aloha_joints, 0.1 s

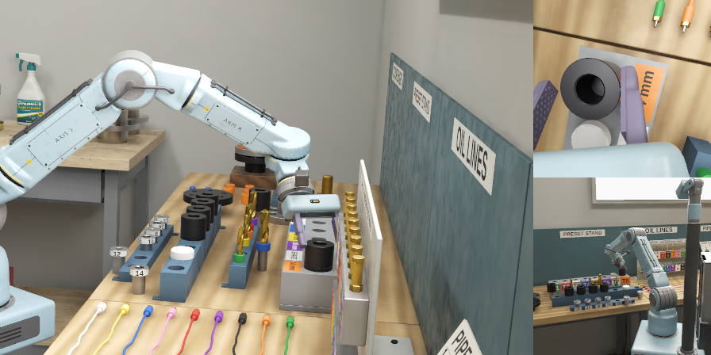R joints 55 42 9 77 -73 74 -97, 372 -561 129, -38 -52 -76, -80 59 0, 63. Torso joints 471. Base. Camera -975 -1392 563, 81 56 -20, 57 -82 6
[0.960, 0.733, 0.152, 1.349, -1.274, 1.291, -1.696, 0.87, 0.471, 0.000, 0.000, 0.000]

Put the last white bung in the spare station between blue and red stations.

[0.955, 0.654, 0.153, 1.382, -1.258, 1.321, -1.751, 0.87, 0.471, 0.000, 0.000, 0.000]
